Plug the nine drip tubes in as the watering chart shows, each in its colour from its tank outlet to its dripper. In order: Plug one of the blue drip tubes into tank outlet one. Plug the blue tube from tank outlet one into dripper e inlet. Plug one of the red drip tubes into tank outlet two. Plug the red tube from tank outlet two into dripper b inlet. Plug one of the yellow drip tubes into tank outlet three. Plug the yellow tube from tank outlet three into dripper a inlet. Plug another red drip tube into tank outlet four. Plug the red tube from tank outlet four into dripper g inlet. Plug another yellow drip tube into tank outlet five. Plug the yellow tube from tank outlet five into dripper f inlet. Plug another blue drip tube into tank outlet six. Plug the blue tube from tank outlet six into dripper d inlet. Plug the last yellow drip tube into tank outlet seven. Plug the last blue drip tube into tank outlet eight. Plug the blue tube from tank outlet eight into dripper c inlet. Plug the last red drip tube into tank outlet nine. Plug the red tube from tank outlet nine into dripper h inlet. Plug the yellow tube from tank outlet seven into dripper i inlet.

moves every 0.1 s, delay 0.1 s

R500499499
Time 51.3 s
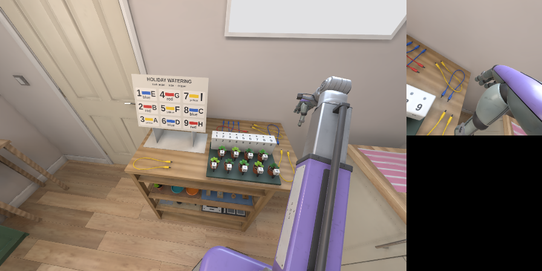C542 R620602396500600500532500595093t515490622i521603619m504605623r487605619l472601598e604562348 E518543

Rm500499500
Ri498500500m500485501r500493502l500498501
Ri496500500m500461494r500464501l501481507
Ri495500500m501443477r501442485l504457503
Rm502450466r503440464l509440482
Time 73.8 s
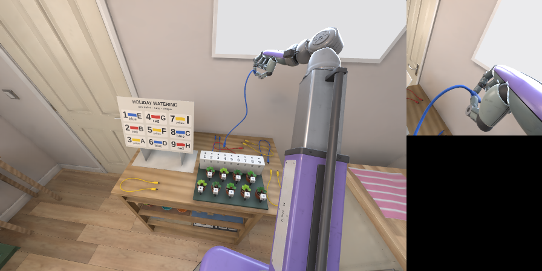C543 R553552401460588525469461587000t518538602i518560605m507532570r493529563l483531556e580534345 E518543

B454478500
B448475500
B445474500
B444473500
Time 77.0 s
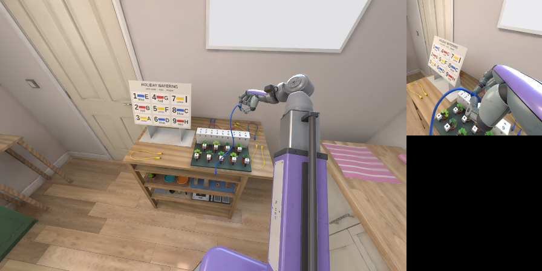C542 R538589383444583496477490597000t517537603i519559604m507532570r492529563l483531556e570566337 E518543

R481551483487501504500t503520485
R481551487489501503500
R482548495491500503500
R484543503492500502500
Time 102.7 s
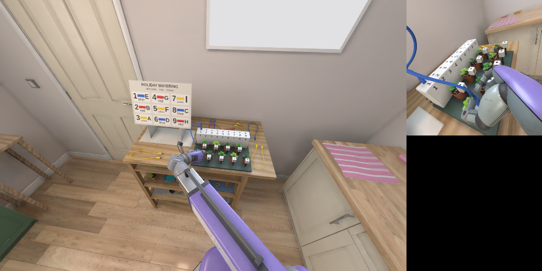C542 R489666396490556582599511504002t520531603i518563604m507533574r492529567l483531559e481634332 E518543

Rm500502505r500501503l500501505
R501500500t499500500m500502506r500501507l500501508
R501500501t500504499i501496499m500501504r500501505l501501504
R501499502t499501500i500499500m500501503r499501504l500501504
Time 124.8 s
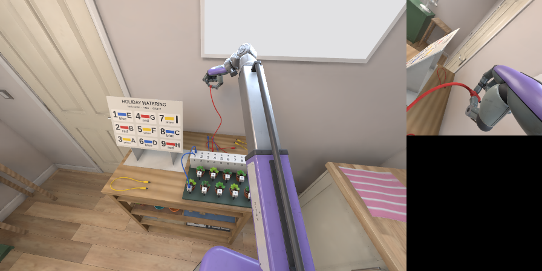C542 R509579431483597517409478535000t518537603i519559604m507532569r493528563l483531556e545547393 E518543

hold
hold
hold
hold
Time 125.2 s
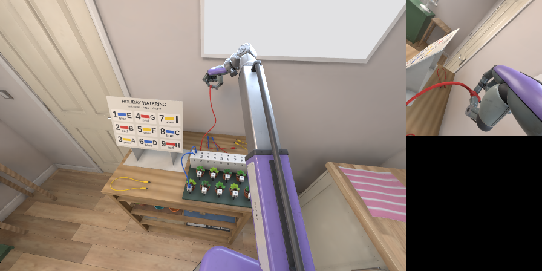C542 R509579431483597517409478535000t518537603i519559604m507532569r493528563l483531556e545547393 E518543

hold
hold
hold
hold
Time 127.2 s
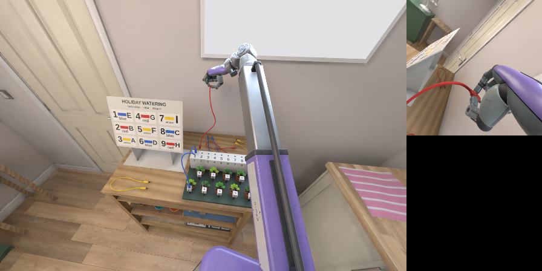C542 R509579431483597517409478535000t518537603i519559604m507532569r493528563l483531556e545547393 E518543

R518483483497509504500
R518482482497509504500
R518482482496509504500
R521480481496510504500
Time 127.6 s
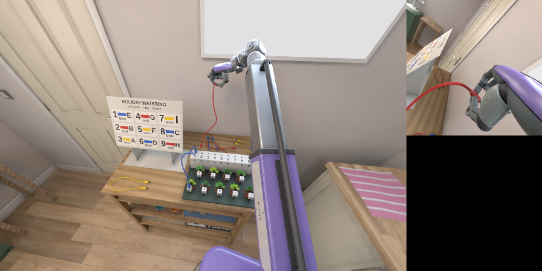C542 R517572424479597515416475548000t518537603i519559604m507532569r493528563l483531556e552542384 E518543

R525477478496513505500
R528474474495515506500
R530472471495516507500
R529473472495515508500t501511494i502490494m500500501l501500501
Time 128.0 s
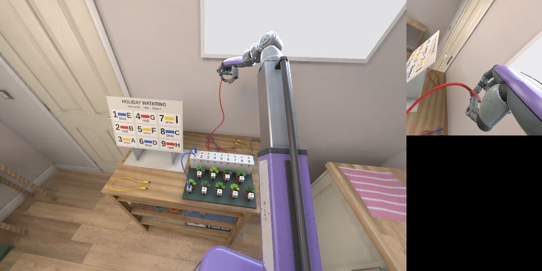C542 R527562415474596513429472565000t518537603i519559604m507532569r493528563l483531556e560536372 E518543

R524478478496512506500t501513492i502488492r499501500
R518483483497509504500t502515491i503486491
R514487487498507503500t502514491i500487491
R513487487498507503500t503509495i496492495m500500499r500500498
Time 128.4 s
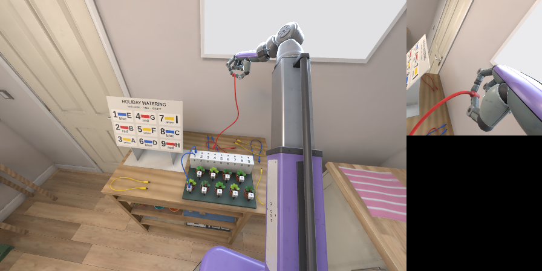C542 R534555408469594513441470575000t516538603i521559603m507532570r492529564l483531556e566531362 E518543

R513488488498506503500t503508496i499493496
R511490490499505503500t503509495r500500499
R507494493500503502500
hold
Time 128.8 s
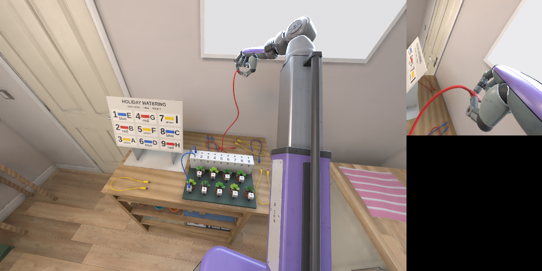C542 R538552405467593514448469580000t517537603i519559604m507532569r492529563l483531556e568529358 E518543

hold
hold
hold
hold
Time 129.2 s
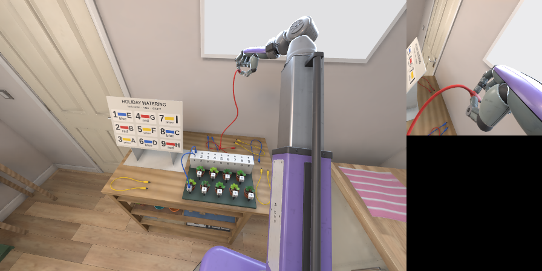C542 R538552404467593514448469580000t517537603i519559604m507532569r492529563l483531556e569529357 E518543

hold
hold
hold
hold
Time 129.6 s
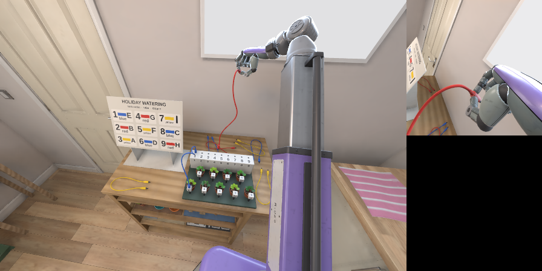C542 R538552404467593514448469580000t517537603i519559604m507532569r492529563l483531556e569529357 E518543

hold
hold
B495498500
B484495500
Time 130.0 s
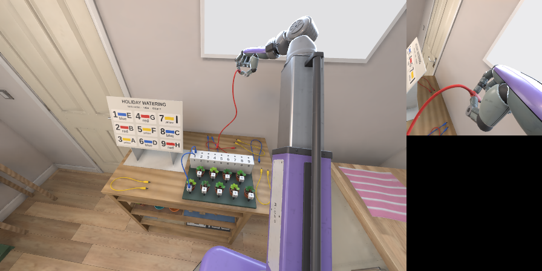C543 R538552404467593514448469580000t517537603i519559604m507532569r492529563l483531556e569529357 E518543

B470492500
R501497494 B459488500
B450485500
B444484500
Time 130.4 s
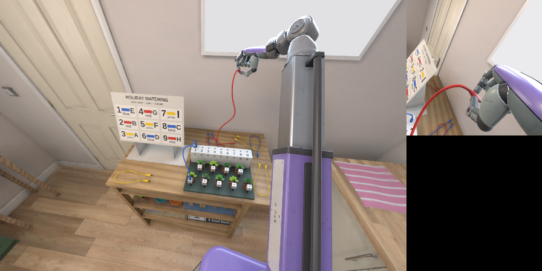C543 R538551404467593514448469580000t517537603i519559604m507532569r492529563l483531556e569529359 E518543

B441483500
B442483500
B447484500
B454487500
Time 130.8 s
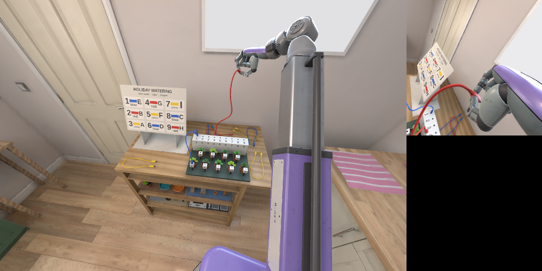C542 R538551405467593514448469580000t518537603i519559604m507532569r492529563l483531556e569529361 E518543

B463490500
B475493500
B489496500
hold
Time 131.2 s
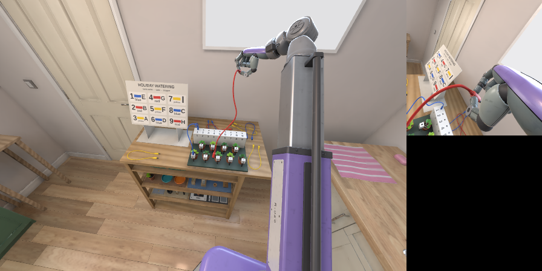C542 R538551405467593515448469580000t518537603i519559604m507532569r492529563l483531556e569529359 E518543

R502501503499500500500
hold
hold
hold
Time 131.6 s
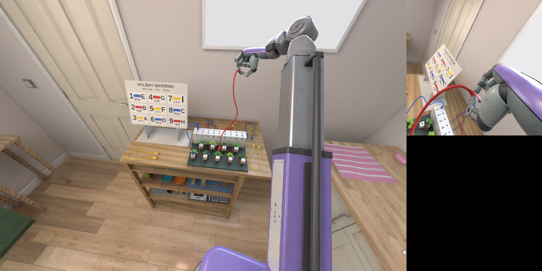C542 R538552404467593514448470580000t518537603i519559604m507532569r492529563l483531556e569529358 E518543

hold
hold
hold
hold
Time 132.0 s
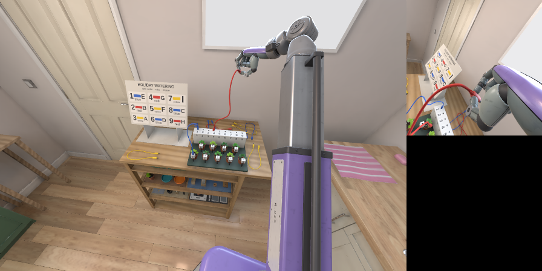C542 R538552404467593514448470580000t518537603i519559604m507532569r492529563l483531556e569529358 E518543

hold
hold
hold
hold
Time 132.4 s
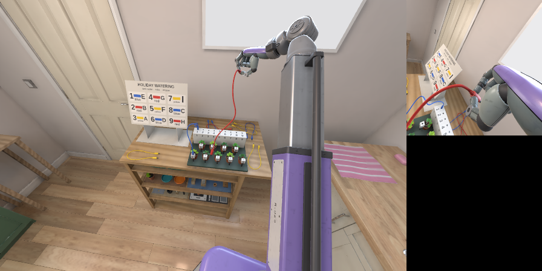C542 R538552404467593514448470580000t518537603i519559604m507532569r492529563l483531556e569529358 E518543

R499510493497501502500
R497520487495503504500
R496527484493504505500
R495527483492504505500
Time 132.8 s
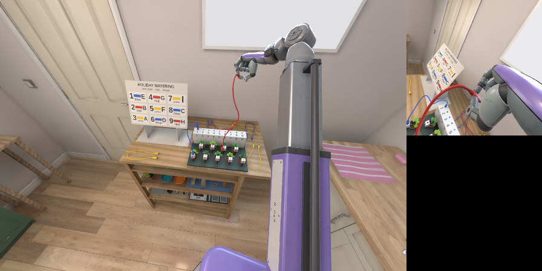C542 R537557402464593511451472583000t518537603i519559604m507532569r492529563l483531556e568533356 E518543

R495529483491504505500
R495532481491504505500
R494539478489505506500
R492545474487506507500
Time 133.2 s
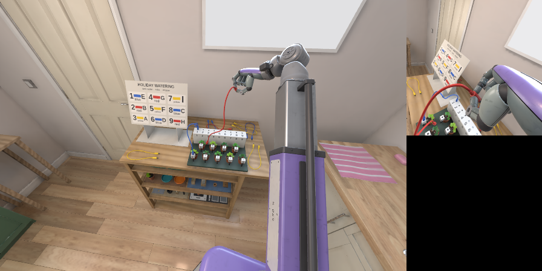C542 R534569395458591502458479588000t518537603i519559604m507532569r492529563l483531556e567543351 E518543

R492549472485507508500t502510494i502492495m500500501
R492549472485507507500t502513492i502490494
R491550474485507507500t502515491i502488492
R490550476486506506500t503517489i503486490
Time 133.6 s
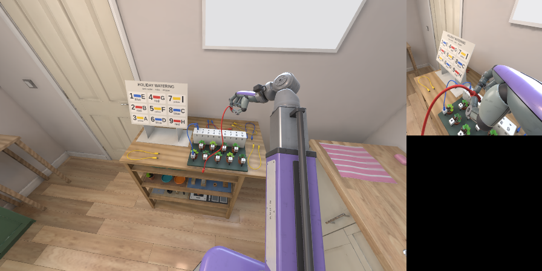C542 R530589384448585489468493595000t517538603i519559604m507532570r492529563l483531556e565560343 E518543

R489551481488505505500t503518488i502484489
R488551486490505504500t504520486i502482487
R487549494491504504500i504483488
R488544501492503503500
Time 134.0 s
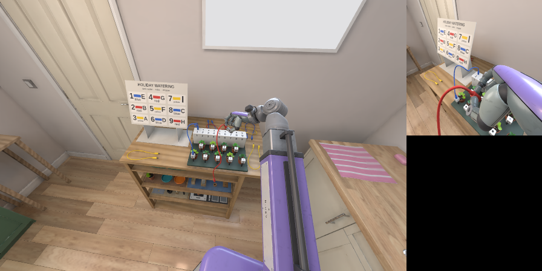C542 R525609377441578480475506597000t517538603i519559603m507532570r492529563l483531556e562578338 E518543

R491534512494503502500t504520485
R493526521495502502500
R494522529497502502500
R493521533498501501500
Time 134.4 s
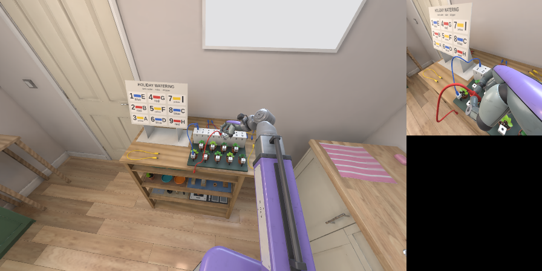C542 R521624384437573475478514597000t518538604i519559603m507532570r492529563l483531556e559592346 E518543

R491522538499500501500
R490521542499499502500
R491519547500499502500
R491517549500498502500
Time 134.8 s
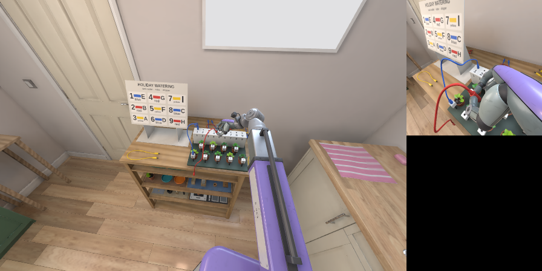C542 R517632401436572473476516596000t518538604i519559603m507532570r492529563l483531556e557599363 E518543

R492516547500499502500
R493517544500499502500
R494519541501499502500
R493522539501499502500
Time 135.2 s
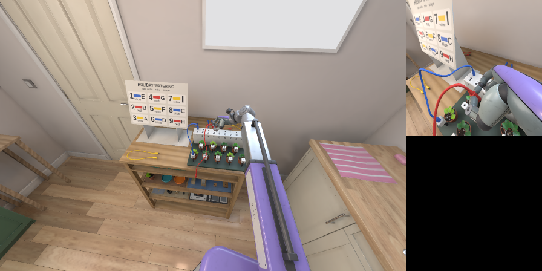C542 R514639417435570471474516595000t518538604i519559603m507532570r492529563l483531556e555604378 E518543

R493525537500499502500
R492526534500499502500
R494521526500500502500
R496515518
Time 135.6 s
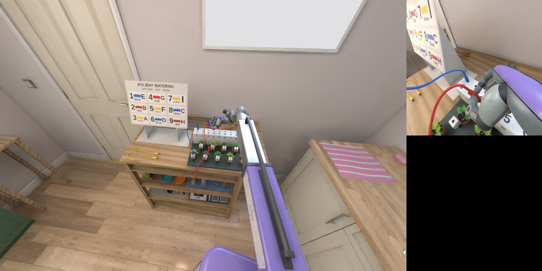C542 R510650433433568469471515595000t518538604i519559603m507532570r492529563l483531556e553615397 E518543

R498512513
R499511512t502517487i503487492m500500499
R499510510t501512491i502491496r500500498l500500499
R499508509t501509493i501494497
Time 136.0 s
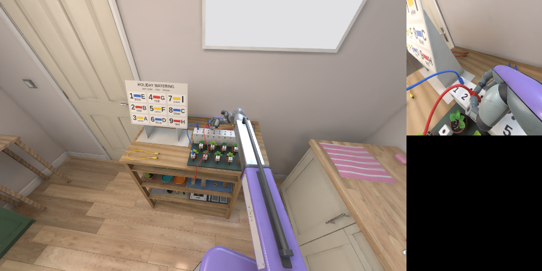C542 R509655438433567469472515595000t518538604i519559603m507532569r492529563l483531556e553619401 E518543

Rr499500499l501500500
R501501501l501500501
R501499499
hold
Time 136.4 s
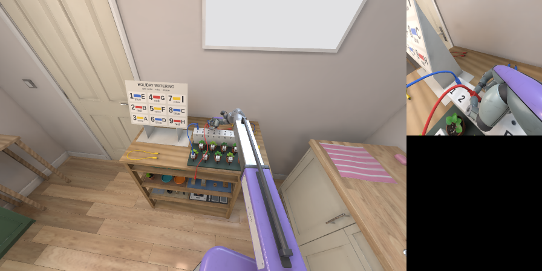C542 R509657440433568470472515595000t518538603i519559604m507532569r492529563l483531555e552621404 E518543

hold
hold
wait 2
R500497499
hold
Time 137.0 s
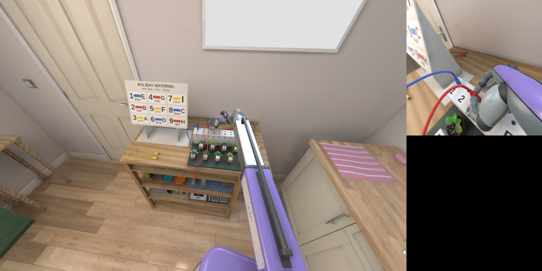C542 R509657440433568470472515595000t518538603i519560604m507532569r492529563l483531555e552621404 E518543

hold
hold
R485501503501499501500
R471504507
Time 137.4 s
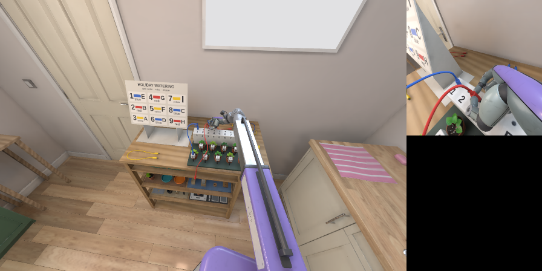C542 R507657441433567470472514595000t518538603i519560604m507532569r492529563l483531555e551621404 E518543

R467506508
R474505506
R486504502
R495504500
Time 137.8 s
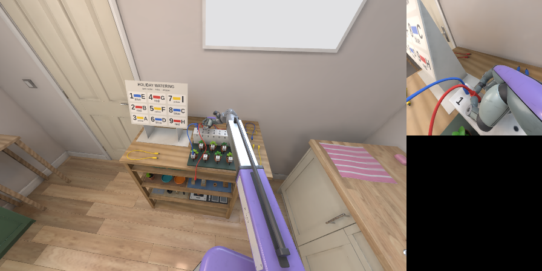C542 R497659443433567469471514595000t518538603i519560604m507532569r492529563l483531555e543623407 E518543

R501503499
R501502499
R501501498
R501501498
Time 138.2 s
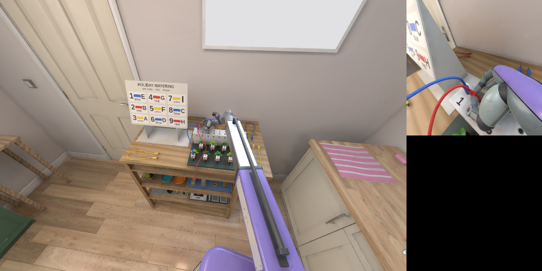C542 R496661444433567470471514595000t518538603i519560604m507532569r492529563l483531555e542625407 E518543

R503501499
R504500500t501511493i502490495m500500501l501500502
R505500500t501513492i502489494
R505500500t502515490i503487492
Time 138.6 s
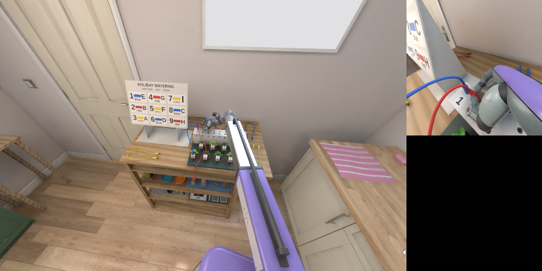C542 R497661444433567470471514595000t518538603i519559603m507532570r492529563l483531556e542625408 E518543

R506500500t502517488i503485490
R506500501t503519487i504483489
Rt502520485i504482488
hold
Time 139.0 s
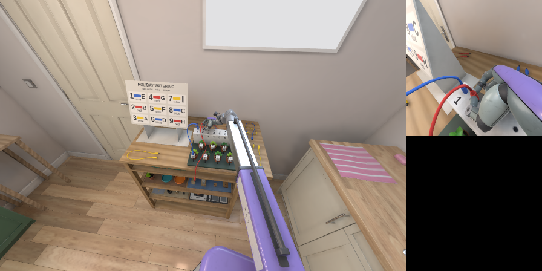C542 R499661444432567470471514595000t518538603i519559603m507532570r492529564l483531556e544625408 E518543

hold
hold
hold
R502502499
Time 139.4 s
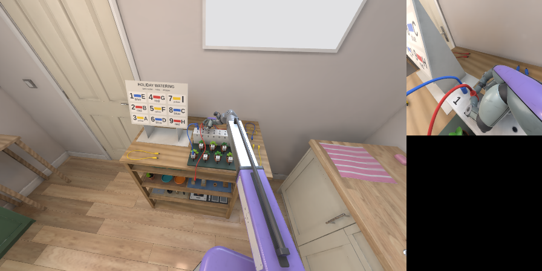C542 R499661444432567470471514595000t518538603i519559604m507532570r492529564l483531556e544625408 E518543

R502503499
R501504499
R501504499
R501504499
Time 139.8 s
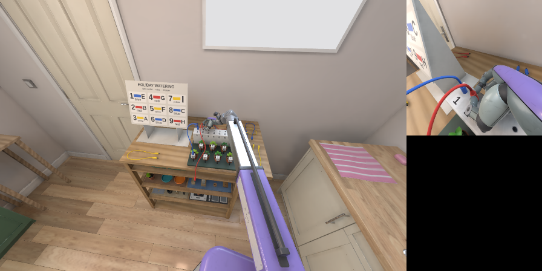C542 R498661445432567470471514595000t518538603i519559603m507532570r492529564l483531556e544626409 E518543

hold
hold
hold
hold
R501504498
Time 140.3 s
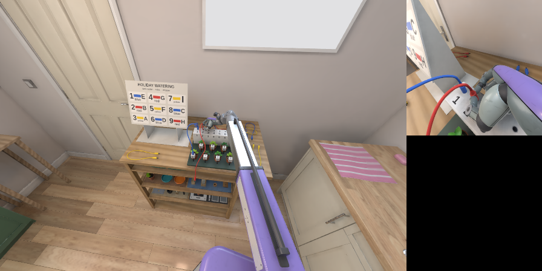C542 R498662445432567470471514595000t518538604i519559603m507532570r492529564l483531556e544626409 E518543

R501506498
R501507498
R500508498
R500507498t502521484i503484490
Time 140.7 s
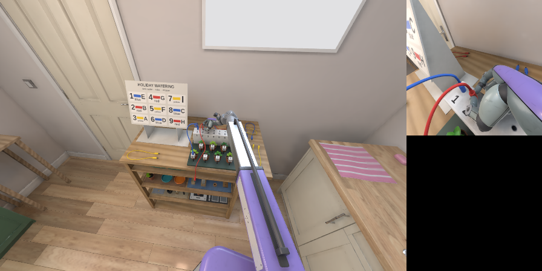C542 R499663445432567470471513595000t519538604i519558602m507532570r492529564l483531556e544627409 E518543

Rt501516488i502488493r500500499l500500501
R498500497t501506496i501496498r500500499l500500501
R497497497t501499500i500501500r499500500l501500500
R497496497i499501500r499500500l501500500
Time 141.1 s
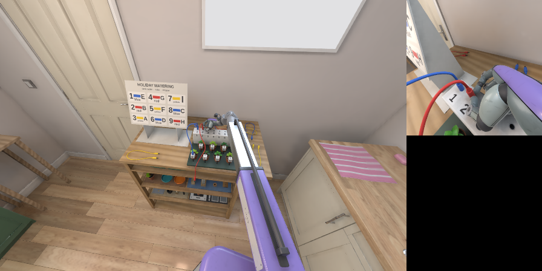C542 R499664445433567470471514595000t517538603i520558602m507532570r492529564l482530556e544627408 E518543

R497494497t501498500i499502500r500500499
R499491498t501498500r500500499
R499488498t500496501i499503501
R500486498t501496501
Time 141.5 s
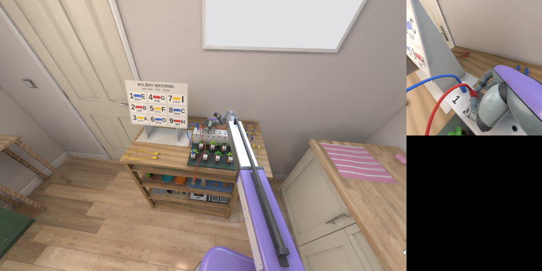C542 R499661444433567470471514595000t518535604i519561603m507532570r492529564l483530556e544625408 E518543

R501485498t501497500i500502501
R501489499t500499500m500500503r500500503l500500502
Rm499502510r500499505l500500508
Rt499500500i500500501m499503513r500501509l500500507
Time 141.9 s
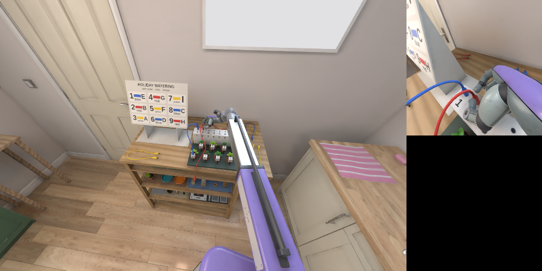C542 R499657444433567470471514595000t519532604i519563604m507532574r492528567l482530559e544622408 E518543

Rr500501506l500502510
Ri499500501m500501505r500501504
Rt499501500m500502505r499502506l500502507
R499499498t500504499i500497499m500501503r499502503l500501503
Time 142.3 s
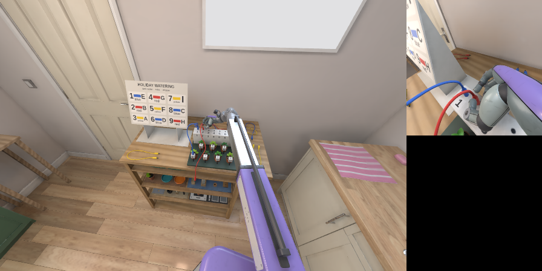C542 R499657444433567470471514595002t518532604i518563605m506535583r492529574l482532567e544622408 E518543

R498499498t499501500i500499500m500501503r499502503l500501503
Rt500504500i501496499
R500498499i501496499
Rt500503500
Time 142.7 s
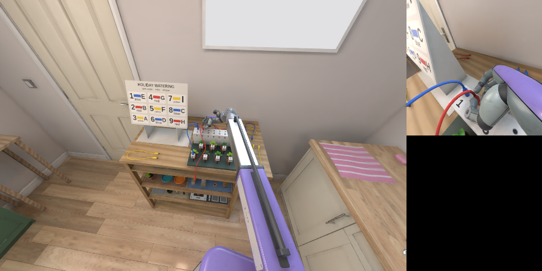C542 R498657444433567470471514595000t518536604i519559604m506536587r491532578l481533571e543622408 E518543

Rt500502498i500497498m500500499r500499499l501500500
Rt501509494i502490494m500499497r500499496l501499497
Rt502512493i503488493m500498496l502499496
Ri502490494m500498496r500499496
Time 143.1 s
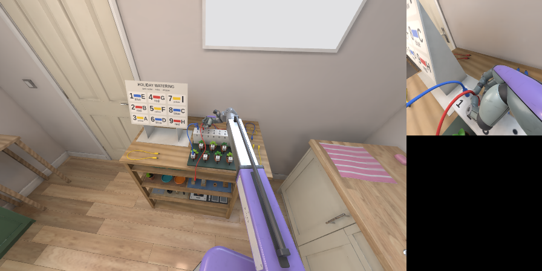C542 R498657444433567470471514595000t518539603i520556602m506535584r491531576l482532568e543622408 E518543

R501500499t501508496i501492496m500498496r500499496l502500496
R501504499t501506497i501494497m500498496r500499496l502500496
R501507499t501504498i501495498m500499496r500499496l501499496
R502509499t500504499i501497498m500499496r500499496l501499496
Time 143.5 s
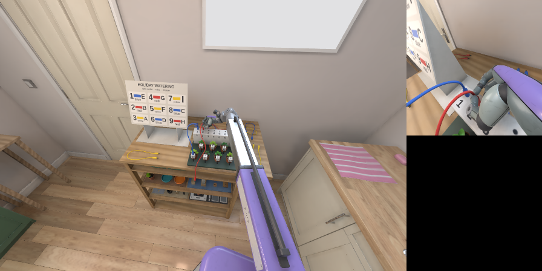C542 R498658445432567470471514595000t519538603i519555603m507533580r491530572l483531563e543623409 E518543

R502510500t499503499i500497499m500499496r500499496
R502510500t499502499i500498499m500500497r500500496
R502511499t499502500i500498500m500501500r500501498l500501502
R502512499i500499501m500502502r500501501l500501504
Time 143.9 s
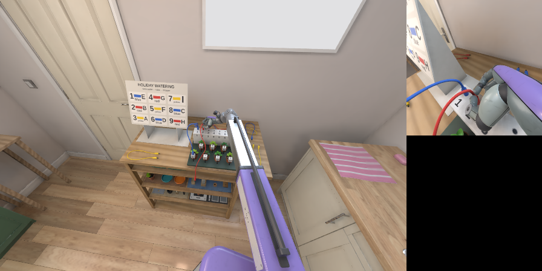C542 R498659445432567470471513595000t519538603i520556601m507532576r492529569l483530560e543624409 E518543

R501512499m500501504r500501502l500501505
Rm500501504r500500502
Rr500500501l500500503
Rt498502500m500501502r500500501l500500503
hold
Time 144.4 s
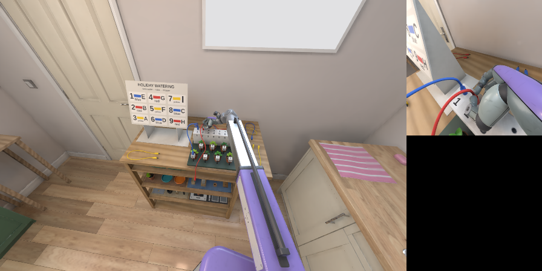C542 R498660445432567470471513595000t519538603i520555601m507534581r492530573l482531565e544625409 E518543

Rt498501500m500501501
R501503499t498499500i499502502m500501502r500500501l500501502
R501498499t498495501i498507503m500501503r500501503l500501502
R501495499t498492501i498510503m499501505l500501504
R502492499t499493502i498511504m499501503r500501503
R511491501t500496500i499506502m500501502
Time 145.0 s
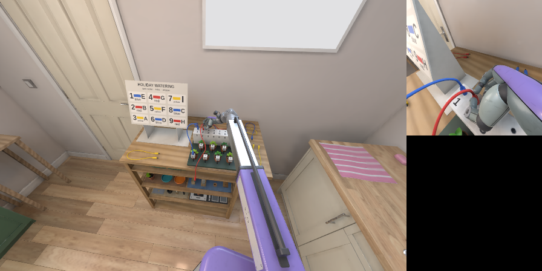C542 R499659445433568470471514595000t518533604i519561604m507535584r492531576l482532568e544624409 E518543

R521490504i500502501l500501502
R528482506m500500501
R529470507
R524456503
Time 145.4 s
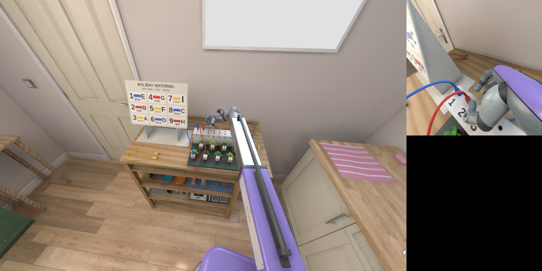C542 R507654447433567470471514595007t518529604i518566605m506536587r492532578l482533570e552617411 E518543

R518448498498501499500t500499500i500501500
R509451487493504497500
R502461478488507496500
R496473470485509495500
